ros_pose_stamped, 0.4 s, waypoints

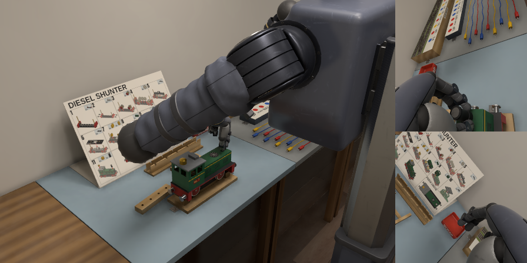R 439 -300 333, 0 0 -100, 94 34 0, 78, tips 15 0 124, 24 93 126, 7 93 126, -10 40 66, -21 39 59. L 397 -103 132, 0 -1 -100, -45 89 -1, 11, tips 17 -33 124, 24 -59 126, 6 -58 125, -10 -40 60, -21 -39 54. Base. Camera -258 766 774, 58 -66 -48, -75 -66 0
right_pose: {position: {x: 0.4391, y: -0.3000, z: 0.3326}, orientation: {x: -0.575, y: -0.818, z: 0.000, w: 0.001}}
right_gripper: {position: 0.0778}
right_thumb: {thumb_x: 0.0147, thumb_y: 0.0004, thumb_z: 0.1244}
right_index: {index_x: 0.0241, index_y: 0.0932, index_z: 0.1258}
right_middle: {middle_x: 0.0067, middle_y: 0.0932, middle_z: 0.1257}
right_ring: {ring_x: -0.0096, ring_y: 0.0400, ring_z: 0.0658}
right_little: {little_x: -0.0212, little_y: 0.0388, little_z: 0.0594}
left_pose: {position: {x: 0.3969, y: -0.1026, z: 0.1325}, orientation: {x: -0.231, y: 0.973, z: -0.007, w: 0.001}}
left_gripper: {position: 0.0109}
left_thumb: {thumb_x: 0.0169, thumb_y: -0.0329, thumb_z: 0.1242}
left_index: {index_x: 0.0241, index_y: -0.0593, index_z: 0.1255}
left_middle: {middle_x: 0.0058, middle_y: -0.0583, middle_z: 0.1254}
left_ring: {ring_x: -0.0099, ring_y: -0.0397, ring_z: 0.0598}
left_little: {little_x: -0.0211, little_y: -0.0393, little_z: 0.0541}
base: {forward: 0.0000, left: 0.0000, turn_left: 0.000}

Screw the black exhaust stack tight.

right_pose: {position: {x: 0.4393, y: -0.2999, z: 0.3325}, orientation: {x: -0.575, y: -0.818, z: 0.000, w: 0.001}}
right_gripper: {position: 0.0780}
right_thumb: {thumb_x: 0.0148, thumb_y: -0.0002, thumb_z: 0.1244}
right_index: {index_x: 0.0241, index_y: 0.0929, index_z: 0.1258}
right_middle: {middle_x: 0.0067, middle_y: 0.0932, middle_z: 0.1258}
right_ring: {ring_x: -0.0098, ring_y: 0.0399, ring_z: 0.0650}
right_little: {little_x: -0.0209, little_y: 0.0389, little_z: 0.0590}
left_pose: {position: {x: 0.3991, y: -0.1050, z: 0.1343}, orientation: {x: 0.045, y: 0.999, z: -0.010, w: -0.001}}
left_gripper: {position: 0.0000}
left_thumb: {thumb_x: 0.0138, thumb_y: -0.0451, thumb_z: 0.1201}
left_index: {index_x: 0.0230, index_y: -0.0541, index_z: 0.1241}
left_middle: {middle_x: 0.0057, middle_y: -0.0528, middle_z: 0.1231}
left_ring: {ring_x: -0.0099, ring_y: -0.0407, ring_z: 0.0568}
left_little: {little_x: -0.0211, little_y: -0.0404, little_z: 0.0521}
